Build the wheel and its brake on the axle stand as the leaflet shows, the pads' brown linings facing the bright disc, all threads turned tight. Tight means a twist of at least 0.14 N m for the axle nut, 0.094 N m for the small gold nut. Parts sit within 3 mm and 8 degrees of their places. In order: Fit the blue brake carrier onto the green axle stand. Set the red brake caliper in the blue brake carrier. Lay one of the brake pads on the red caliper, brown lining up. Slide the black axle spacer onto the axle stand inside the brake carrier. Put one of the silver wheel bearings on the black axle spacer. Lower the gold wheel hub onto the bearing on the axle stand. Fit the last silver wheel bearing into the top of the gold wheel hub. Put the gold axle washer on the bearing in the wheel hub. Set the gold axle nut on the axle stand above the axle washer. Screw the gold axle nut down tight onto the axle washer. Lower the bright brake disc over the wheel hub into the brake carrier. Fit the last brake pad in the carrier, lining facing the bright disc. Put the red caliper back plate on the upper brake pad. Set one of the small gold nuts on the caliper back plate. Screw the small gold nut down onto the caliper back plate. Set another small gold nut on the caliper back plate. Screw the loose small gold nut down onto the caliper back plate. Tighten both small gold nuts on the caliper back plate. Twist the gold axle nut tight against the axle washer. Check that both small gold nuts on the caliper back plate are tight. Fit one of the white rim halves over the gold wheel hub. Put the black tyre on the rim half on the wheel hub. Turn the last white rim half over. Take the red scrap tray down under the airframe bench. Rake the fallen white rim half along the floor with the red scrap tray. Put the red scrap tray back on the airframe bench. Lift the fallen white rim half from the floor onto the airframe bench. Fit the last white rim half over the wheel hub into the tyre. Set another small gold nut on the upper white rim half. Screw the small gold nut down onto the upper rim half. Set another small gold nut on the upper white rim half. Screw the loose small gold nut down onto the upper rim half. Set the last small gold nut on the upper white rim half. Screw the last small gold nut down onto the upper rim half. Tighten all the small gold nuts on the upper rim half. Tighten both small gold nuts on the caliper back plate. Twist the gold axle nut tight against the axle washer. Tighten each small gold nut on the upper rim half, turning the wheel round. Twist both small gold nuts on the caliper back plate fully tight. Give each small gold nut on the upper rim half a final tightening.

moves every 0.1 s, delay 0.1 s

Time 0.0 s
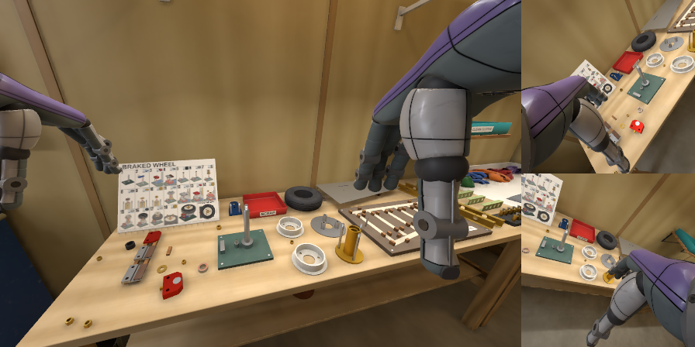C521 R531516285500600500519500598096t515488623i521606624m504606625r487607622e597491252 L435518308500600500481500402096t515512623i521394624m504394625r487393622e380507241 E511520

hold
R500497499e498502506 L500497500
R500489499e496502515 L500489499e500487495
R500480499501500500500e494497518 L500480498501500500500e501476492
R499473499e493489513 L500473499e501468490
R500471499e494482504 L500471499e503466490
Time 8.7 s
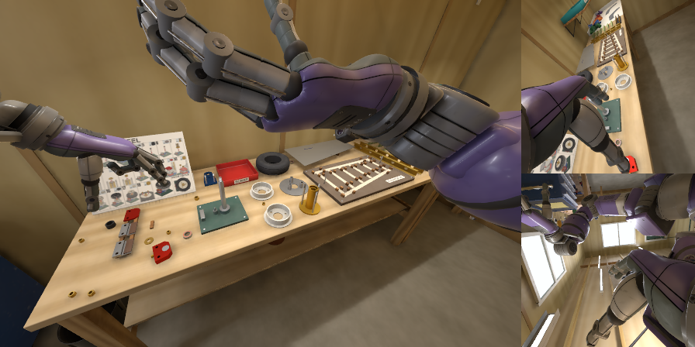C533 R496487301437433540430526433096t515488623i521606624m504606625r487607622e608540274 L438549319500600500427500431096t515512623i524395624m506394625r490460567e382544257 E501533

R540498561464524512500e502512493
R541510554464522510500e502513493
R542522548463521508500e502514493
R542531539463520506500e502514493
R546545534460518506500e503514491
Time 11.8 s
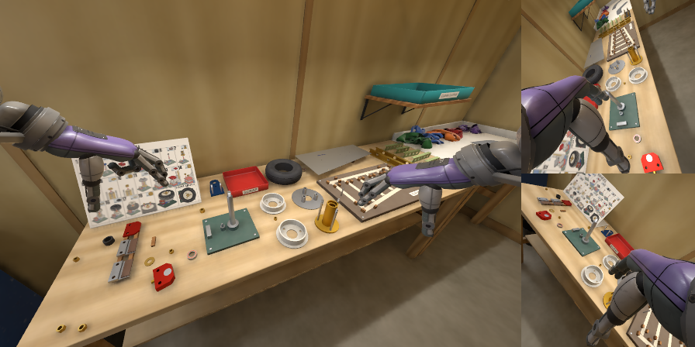C533 R570562316500600500431500573096t515488623i521606624m504606625r487607622e621555244 L438549319500600500427500431096t515512623i524395624m506394625r490460567e383545254 E501533

B563523511
B560522510
B553520509
B547518507
B537514506
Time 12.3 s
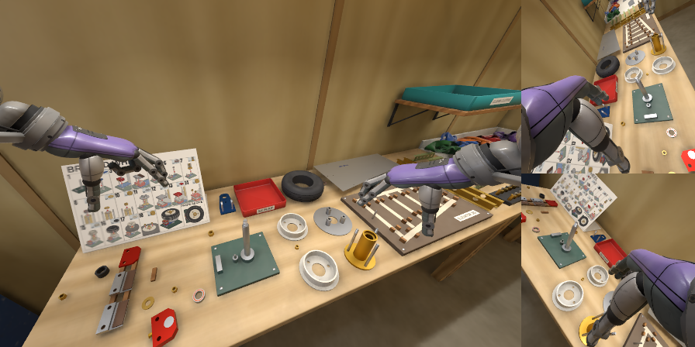C534 R570562315500600500431500573096t515488623i521606624m504606625r487607622e621555244 L438550319500600500427500431096t515512623i524395624m506394625r490460567e383544254 E501533

B527510505
B514505503
hold
hold
hold
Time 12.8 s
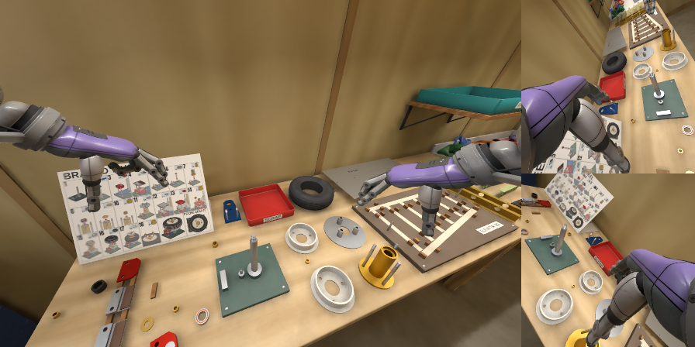C533 R570562315500600500431500573096t515488623i521606624m504606625r487607622e620555247 L438550319500600500427500431096t515512623i524395624m506394625r490460567e382545257 E501533

hold
hold
hold
hold
L506509509504502502500t500497501i500506501m500503500
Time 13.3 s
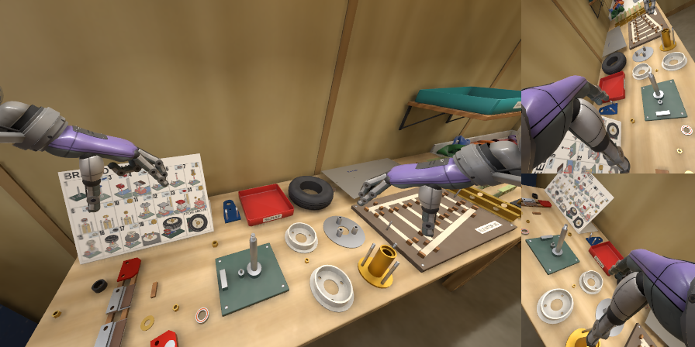C533 R570562316500600500431500573096t515488623i521606624m504606625r487607622e620555247 L438550319500600500427500431096t515512623i524395624m506394625r490460567e382545257 E501533

L513519519508504505500t500492501i500511501m500508500
L517526525510505506500t500488501i500514500m500512500
L518527527511506506500t500488500i500510500m500512500
L519529527511506507500t500494500m500505500
L519529527512506507500t500495500m500505500
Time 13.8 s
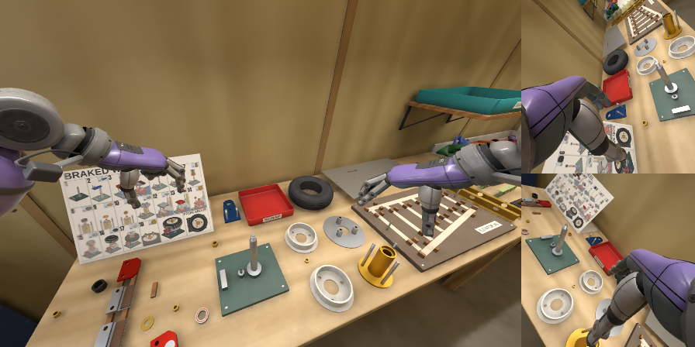C533 R570562316500600500431500573096t515488623i521606624m504606625r487607622e620555247 L444561330492599515422503438075t515499624i524411625m506407625r490460567e386550262 E501533

L519529527512506507500t500495500i500502500m500502500r500500499
L518529527512506507500t500490500i500505500m500504500r500500498
L518529527512505506500t500498500i500501500m500501500r500500499
L519529528512506506500t500502500i500498500m500501500r500500501
L518529527511506507500r500500501
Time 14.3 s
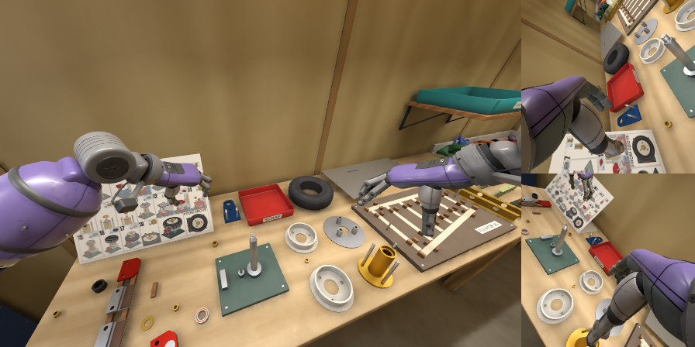C533 R570562316500600500431500573096t515488623i521606624m504606625r487607622e620555247 L454575346483592536416505447064t515491624i524414625m506411625r490460565e393560268 E501533

L518530528512506507500
L518530528512506507500
L519531528512506507500
L518529527512506507500
L518529527512506506500
